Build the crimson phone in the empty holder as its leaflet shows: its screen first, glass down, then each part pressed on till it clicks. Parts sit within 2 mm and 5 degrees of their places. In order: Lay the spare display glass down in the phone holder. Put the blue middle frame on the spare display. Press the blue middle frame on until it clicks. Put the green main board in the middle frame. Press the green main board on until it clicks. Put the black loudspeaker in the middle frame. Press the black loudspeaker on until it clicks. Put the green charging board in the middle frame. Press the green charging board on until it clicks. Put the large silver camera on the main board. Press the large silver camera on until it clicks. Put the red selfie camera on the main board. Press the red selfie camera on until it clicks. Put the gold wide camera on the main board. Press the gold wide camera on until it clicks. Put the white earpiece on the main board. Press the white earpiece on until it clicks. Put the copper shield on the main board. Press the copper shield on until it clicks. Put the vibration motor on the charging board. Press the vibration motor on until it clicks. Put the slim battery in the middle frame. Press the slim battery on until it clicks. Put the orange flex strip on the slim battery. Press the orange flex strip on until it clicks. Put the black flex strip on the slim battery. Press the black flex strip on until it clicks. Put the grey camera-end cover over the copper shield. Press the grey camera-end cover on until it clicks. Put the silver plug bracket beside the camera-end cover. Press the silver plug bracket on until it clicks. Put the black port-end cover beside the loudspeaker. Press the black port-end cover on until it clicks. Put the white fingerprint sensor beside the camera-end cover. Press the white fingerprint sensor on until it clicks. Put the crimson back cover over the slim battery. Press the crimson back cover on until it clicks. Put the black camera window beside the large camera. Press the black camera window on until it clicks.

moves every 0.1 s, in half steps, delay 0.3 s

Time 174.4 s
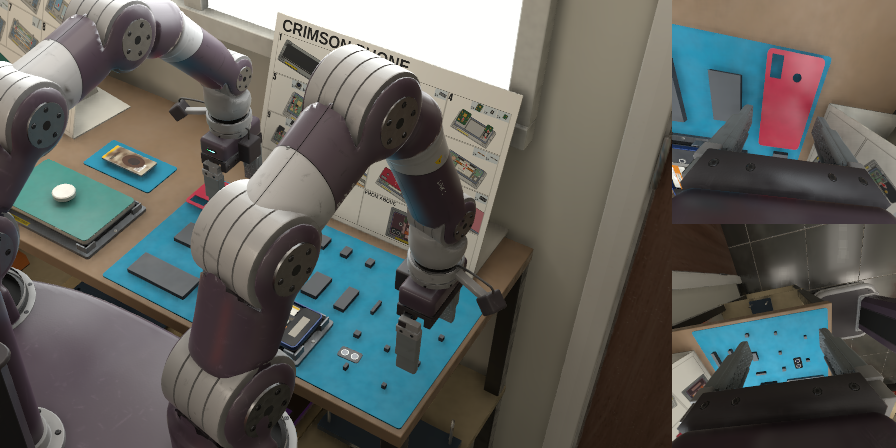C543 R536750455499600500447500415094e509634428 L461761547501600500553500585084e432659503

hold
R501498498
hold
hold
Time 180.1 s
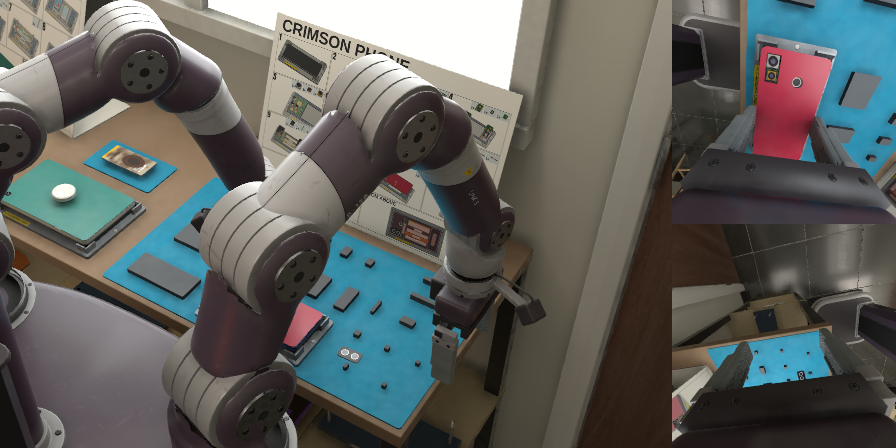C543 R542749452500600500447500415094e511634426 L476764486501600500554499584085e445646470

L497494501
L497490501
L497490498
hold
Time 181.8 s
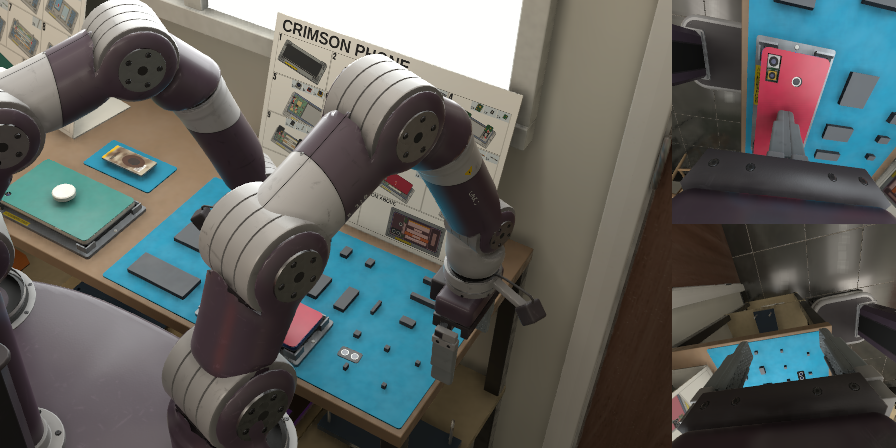C543 R542749452500600500447500415094e511634426 L476763486500600500554500584000e445646470

L497520501
hold
hold
L498506499
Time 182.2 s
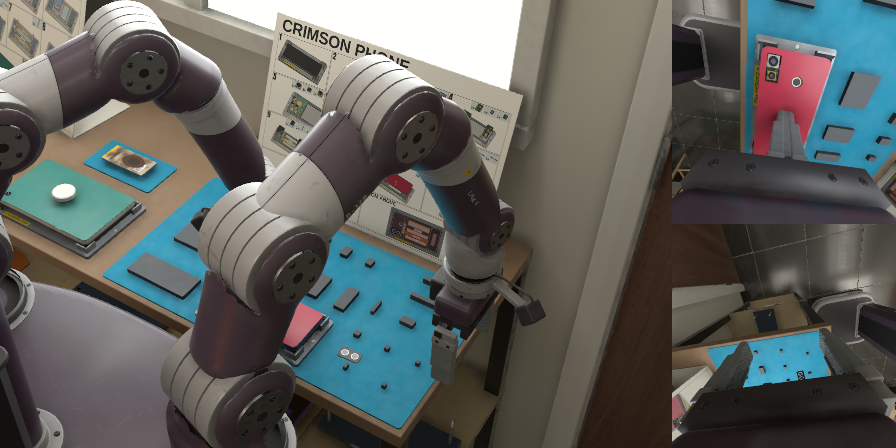C543 R542749452500600500447500415094e511634426 L476764486501600500554499584000e445646471

L499496497
L518486489
R498496499 L538478478499498497526
L556480468501496498500
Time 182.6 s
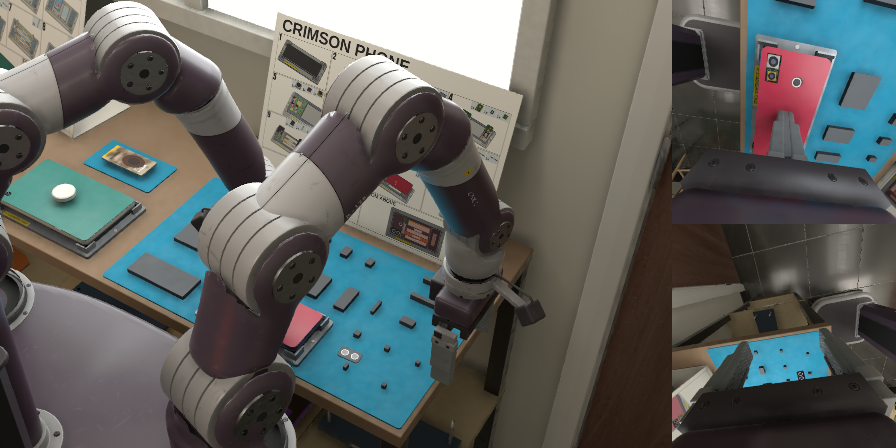C543 R542749452500600500447499415094e511634426 L476764486500600500554500584000e445646470

L571488462500496500500
L579494460500496500500
L579500460498494499500
L570504464
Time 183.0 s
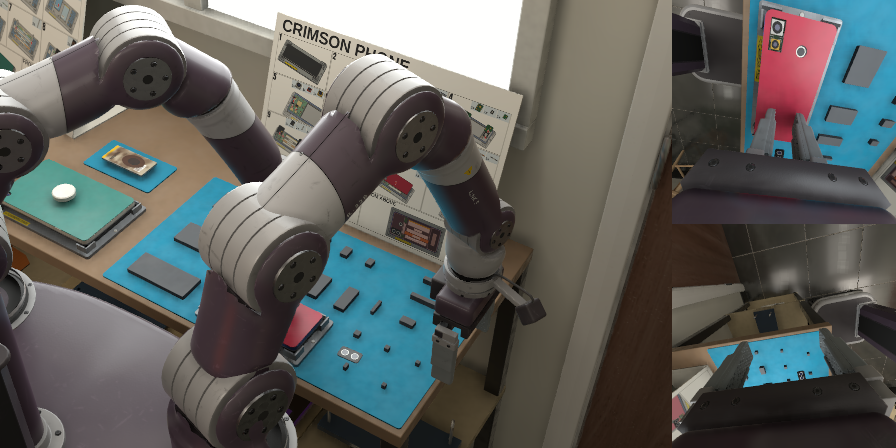C543 R542749452500600500447500415094e511634426 L487761480500600501552499585026e449647466

L560506468499496497500
L547506474501496498500
L532504481
L515502490498498499500
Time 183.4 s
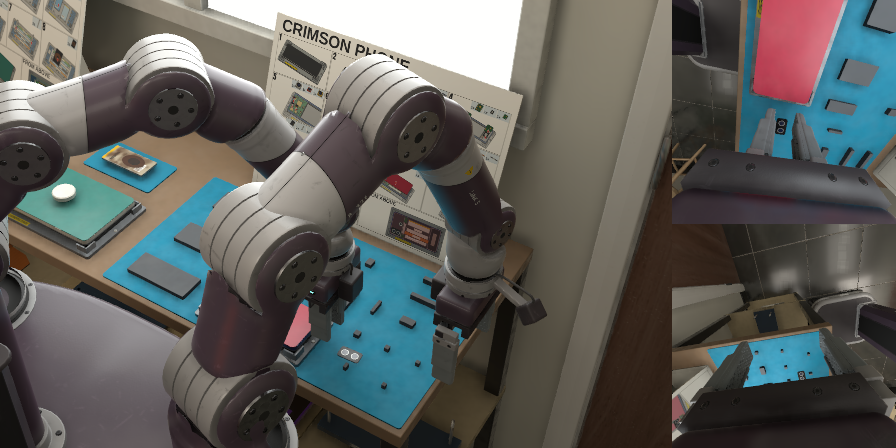C543 R542749452500600500447500415094e511634426 L501761473500600500550500587026e455651462

L504500498
hold
L498498499501500498500
hold
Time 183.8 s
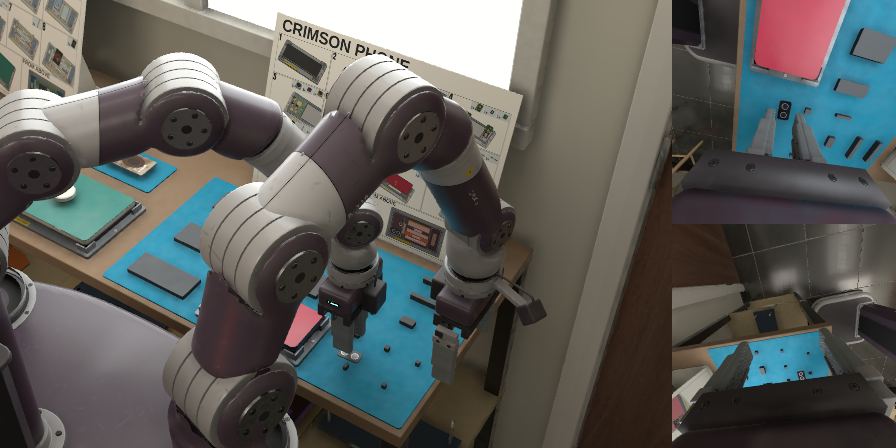C543 R542749452500600500447500415094e511634426 L507762470500600500548500588026e459655459

hold
L489510503
L483522506
L485526505
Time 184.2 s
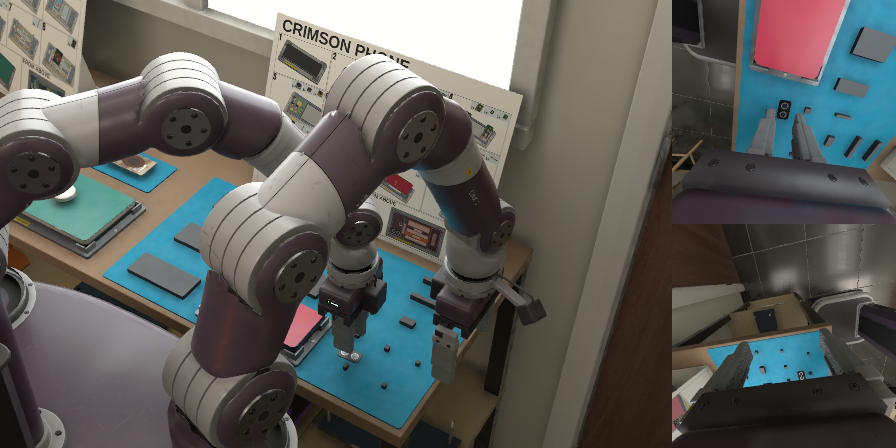C543 R542749452500600500447500415094e511634426 L507762470501600500548499588026e459655459

L491522504
L495522501
L496520500
L498514499
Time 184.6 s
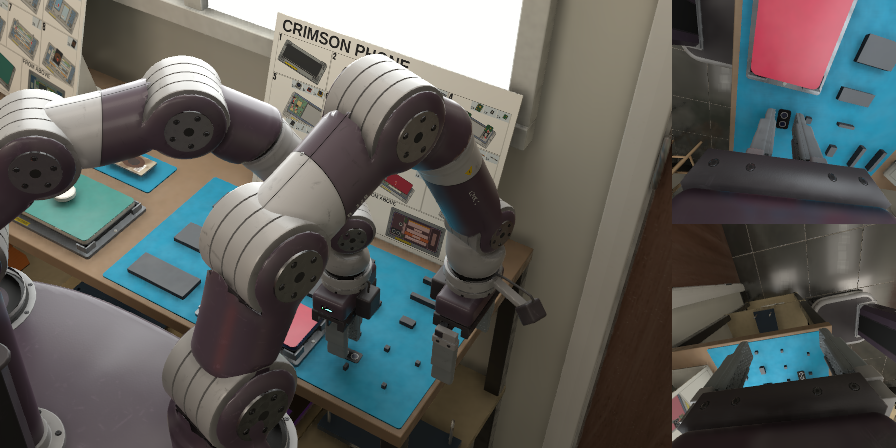C543 R542749452500600500447500415094e511634426 L505767471501600500548499588026e460658460

L500508500
L498504499
L498502499500500500497
L498502499500500500496
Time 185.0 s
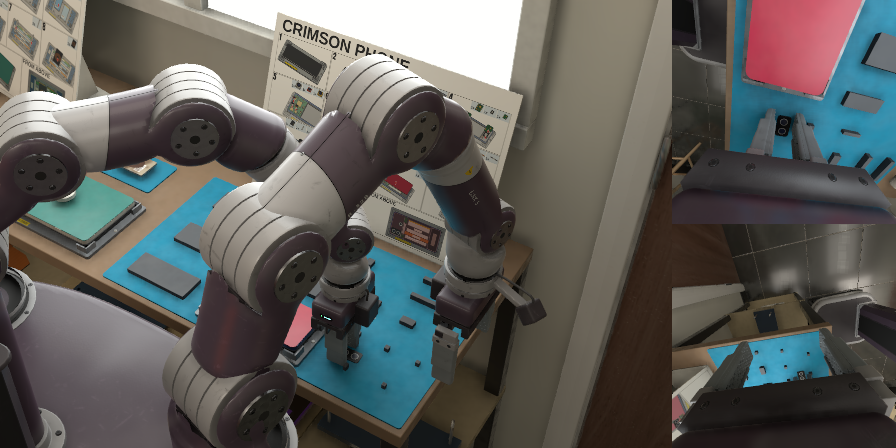C543 R542749452500600500447500415094e511634426 L505770471501600500548500588026e461660461

hold
L499502502501500498497
hold
L497502501500500500497
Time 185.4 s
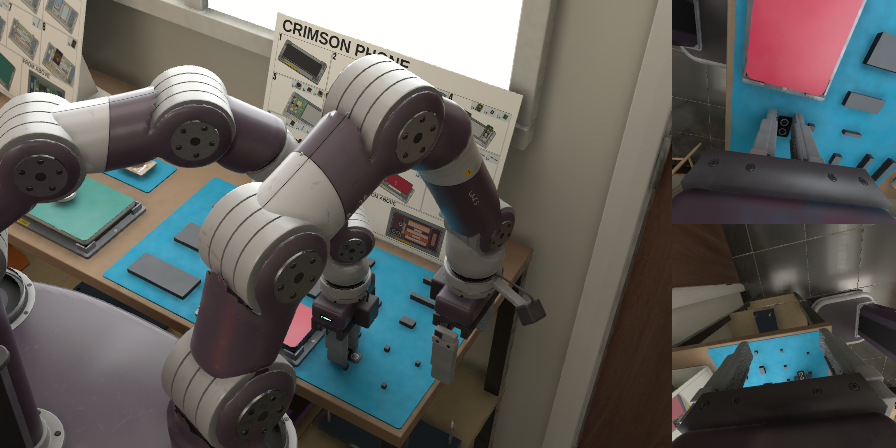C543 R542749452500600500447500415094e511634426 L505770471500600500548500588022e461660461

hold
hold
L497502501501500498496
L497502501501500498509
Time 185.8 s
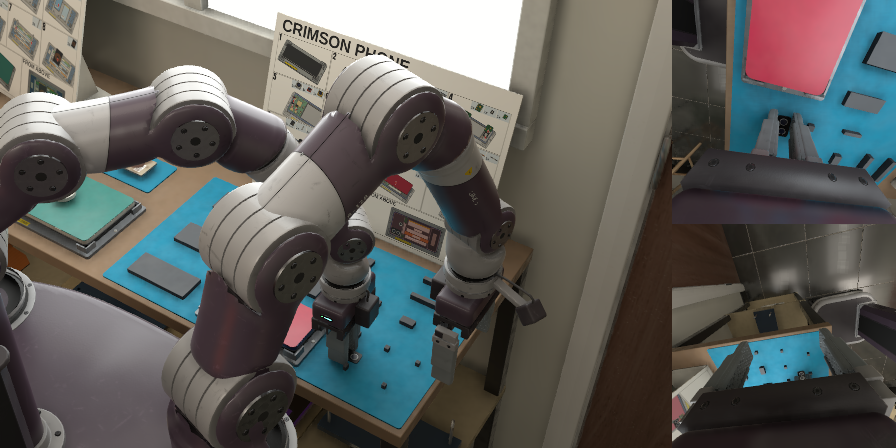C543 R542749452500600500447500415094e511634426 L505770471500600500548500588019e461660461

hold
L497502501500500500500
hold
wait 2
L498474499
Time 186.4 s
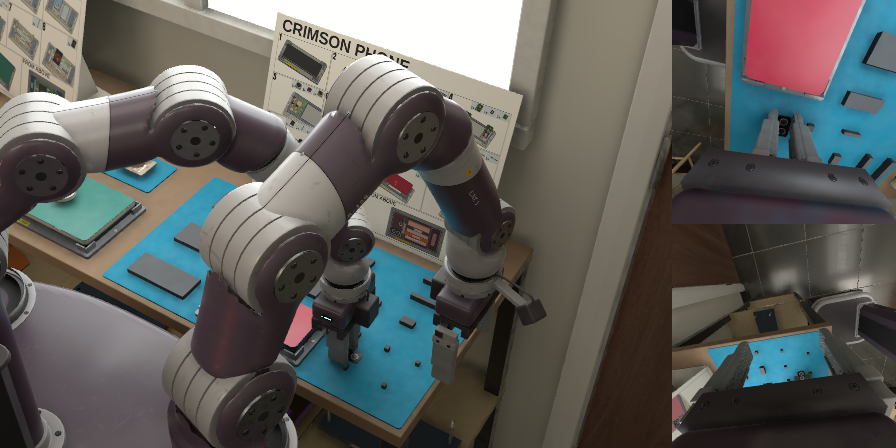C543 R542749452500600500447500415094e511634426 L505770471501600500548500588019e461660461

L495448501
L474446508
L449464516500502500500
L424478527
L407484536499504502500
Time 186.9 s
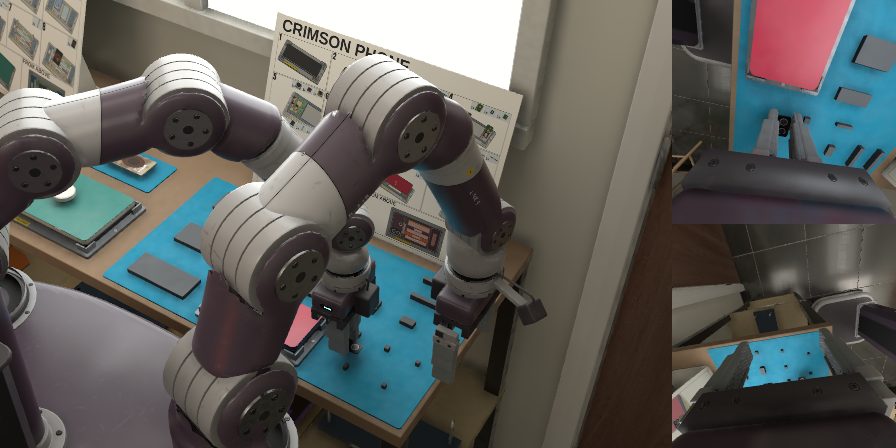C543 R542749452500600500447499415094e511634426 L503763472501600500548499588019e457654461

L399492538
L395496541501504503500
L398500540
Re498500499 L398504540502504501500e461478535
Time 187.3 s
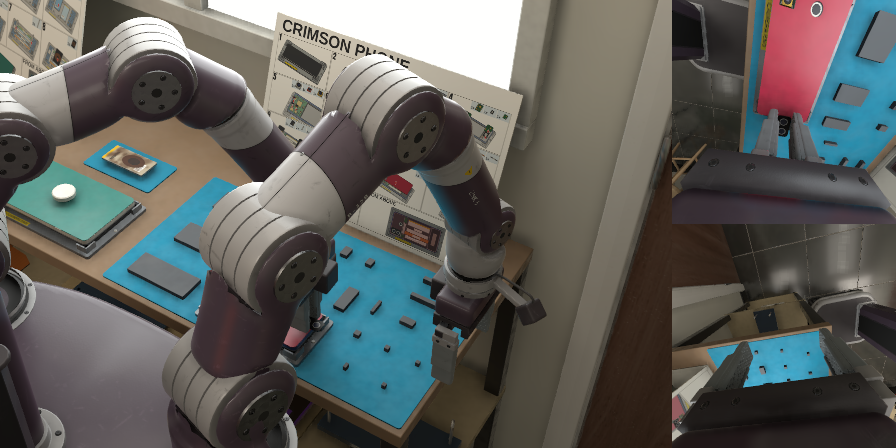C543 R542749452500600500447499415094e511634426 L486760479502600499550500587019e448645465

L408506534
L420508530502504501500
L440506523
L459504515501502503500
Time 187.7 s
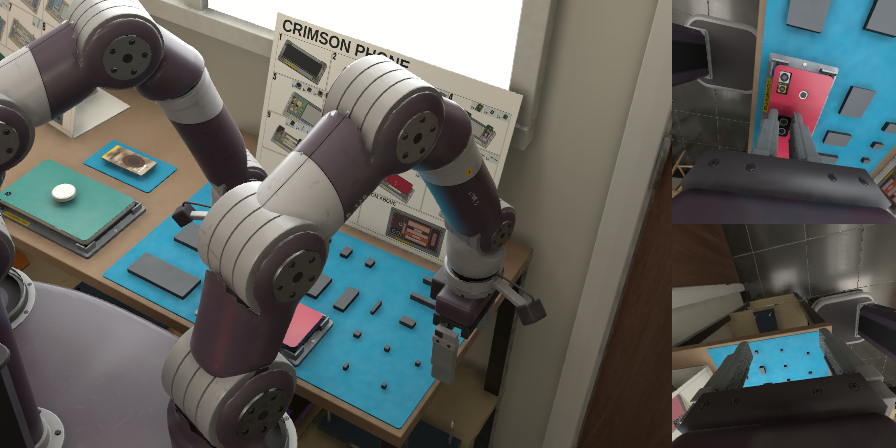C543 R542749452500600500447500415094e511634426 L466761487502600500552499585019e439641472

L479502509
L492500502500502500500
hold
hold
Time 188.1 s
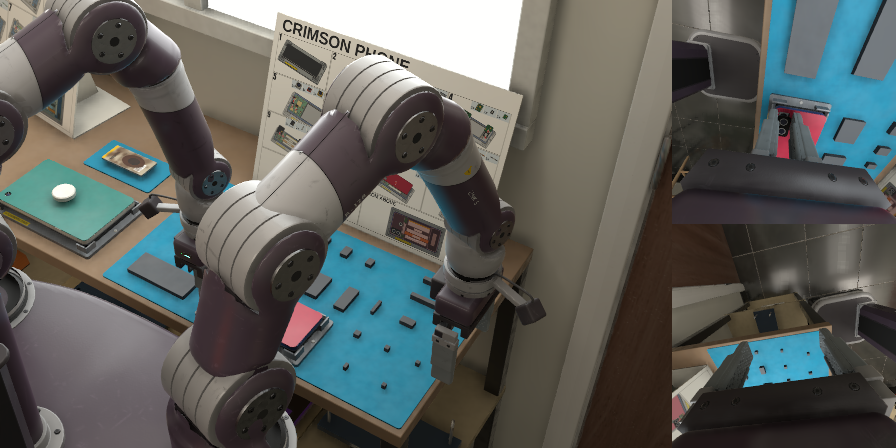C543 R542749452500600500447500415094e511634426 L457762491501600500553500585019e436640475

L499502497500500500504
L501506498
L501506498
L501506498
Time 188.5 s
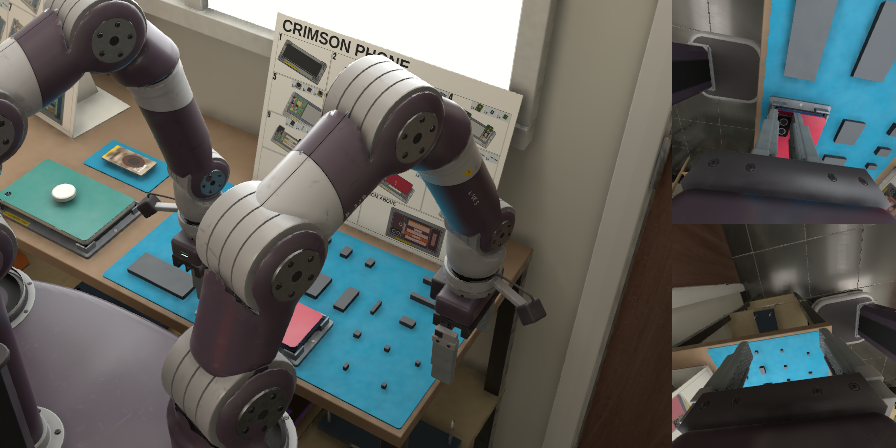C543 R542749452500600500447500415094e511634426 L457762491501600500554500584019e435640475

hold
L498502499500500500510
L498500499500500500506
hold
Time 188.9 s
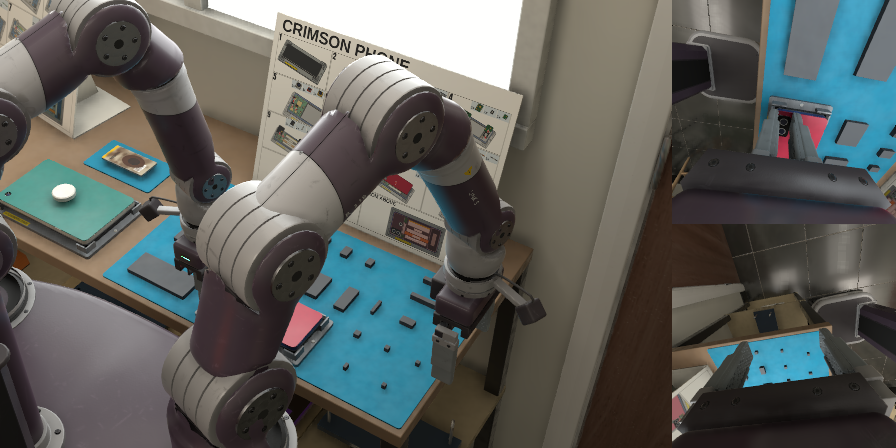C543 R542749452500600500447500415094e511634426 L458764491501600500554500584019e436641476

L498494499
L499490497
L507490492
L513494489
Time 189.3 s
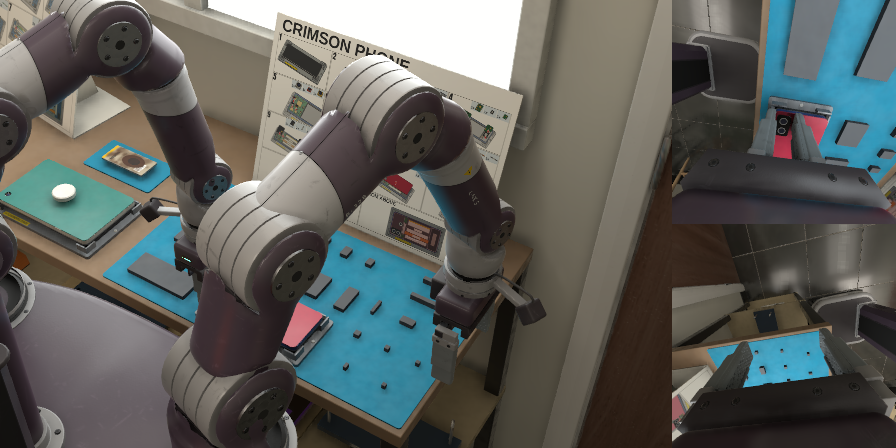C543 R542749452500600500447500415094e511634426 L458763491501600500554500584025e436641476

L512498491
hold
hold
L498498499500500500476
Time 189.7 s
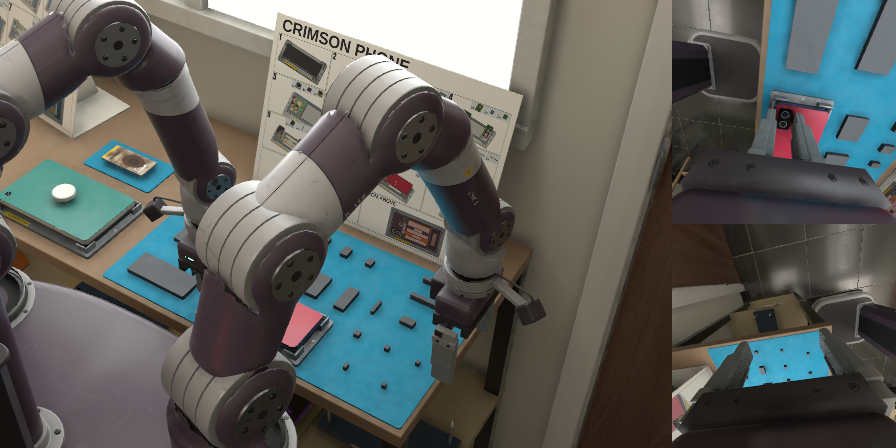C543 R542749452500600500447500415094e511634426 L460762489500600500554500584025e437641474

hold
hold
hold
hold
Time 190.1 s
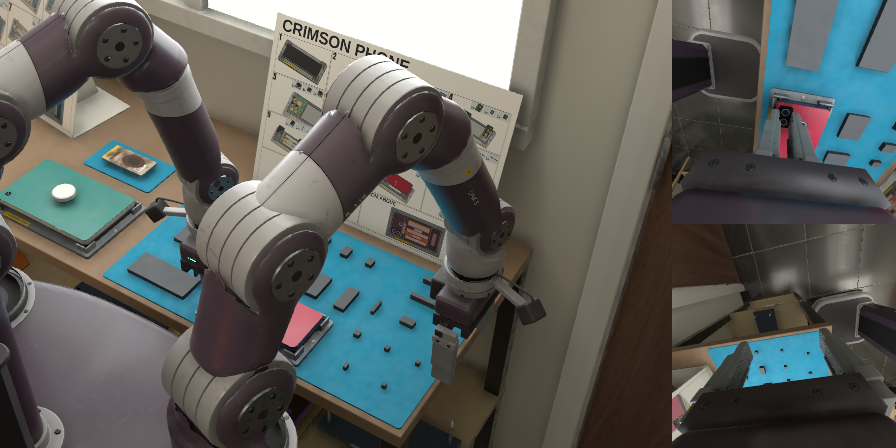C543 R542749452500600500447500415094e511634426 L460762489500600500554500584000e437641474

L497502501
L497506501
L498508499
L498508499
L498508499
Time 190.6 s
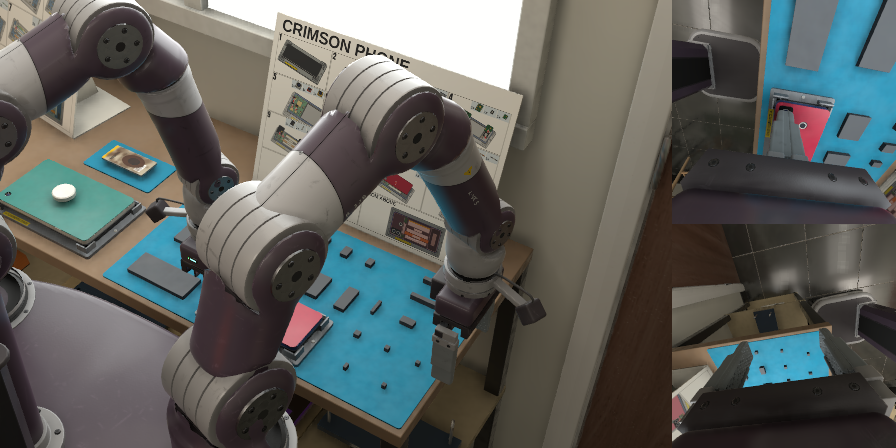C543 R542749452500600500447500415094e511634426 L460763489500600500554500584000e438641474

L498510499
hold
hold
L498498499
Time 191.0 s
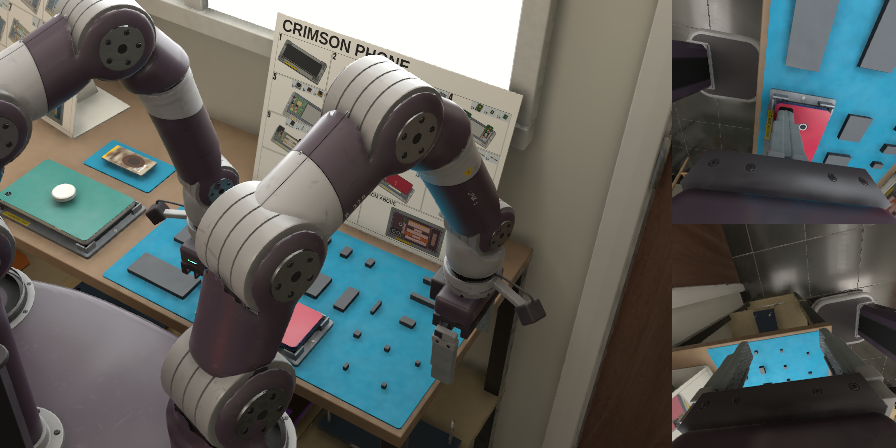C543 R542749452500600500447500415094e511634426 L460764489500600500554500584000e438642475

L496486500
L487472511
L476462525501500498540
L466454538500498500540
L462446545500500500540
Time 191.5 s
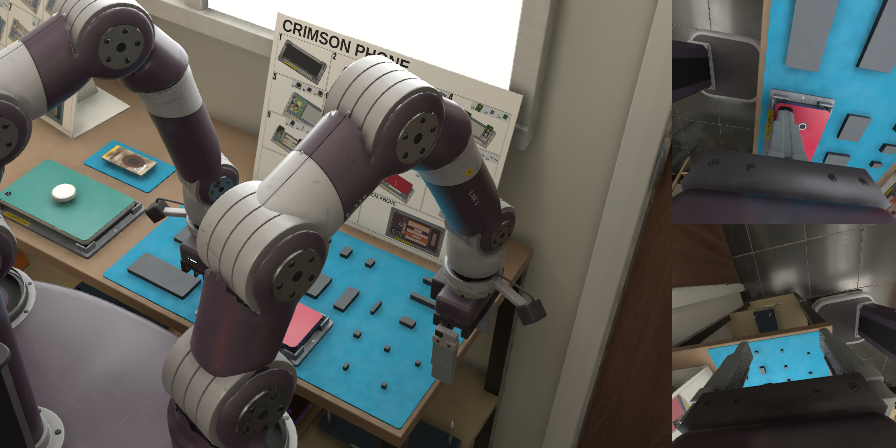C543 R542749452500600500447499415094e511634426 L459761490500600500554500584000e436640474

L461448542500500500540
L466454538500500500540
L473464531501500503515
L481472521
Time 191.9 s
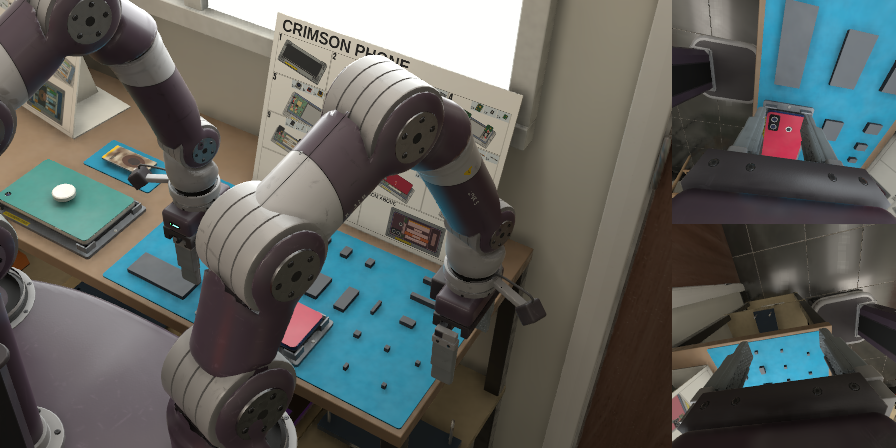C543 R542749452500600500447500415094e511634426 L452751499502600500554499584079e427633475

L488486512
L495494504500500500500
hold
hold
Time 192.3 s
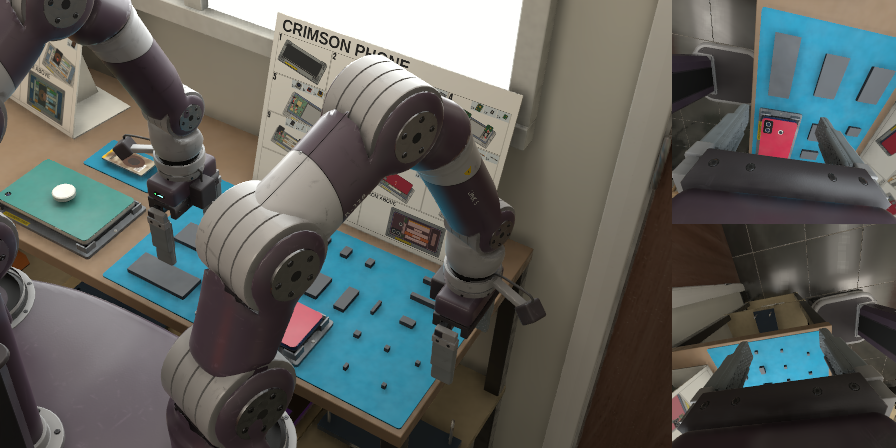C543 R542749452500600500447500415094e511634426 L449745504501600500554500584094e422630475

hold
hold
hold
hold
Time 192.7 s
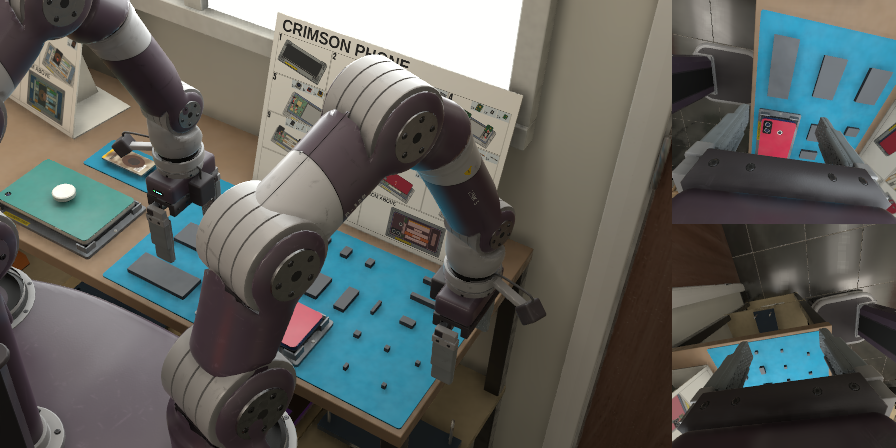C543 R542749452500600500447500415094e511634426 L448745504501600500554500584094e422630475

hold
hold
hold
hold
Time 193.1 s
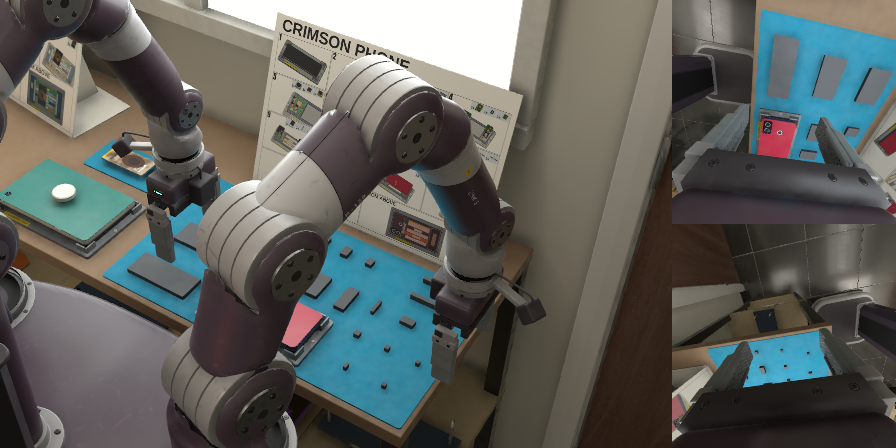C543 R542749452500600500447500415094e511634426 L449745504501600500554500584094e422630475

hold
hold
hold
hold
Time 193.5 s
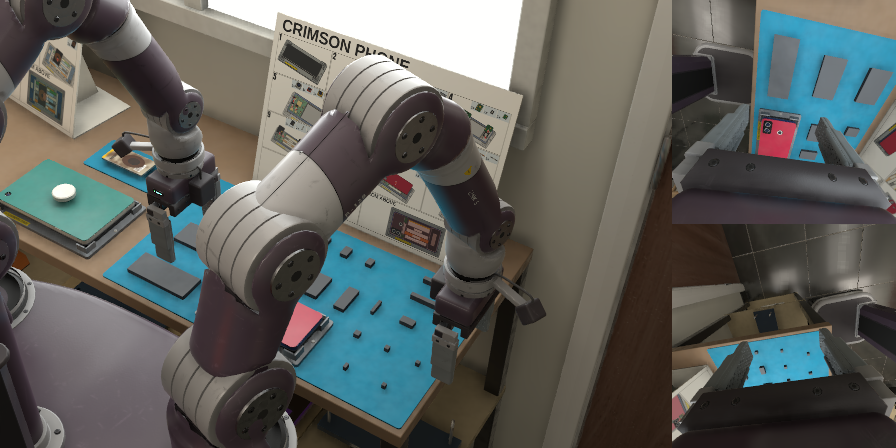C543 R542749452500600500447500415094e511634426 L449745504501600500554500584094e422630475

done
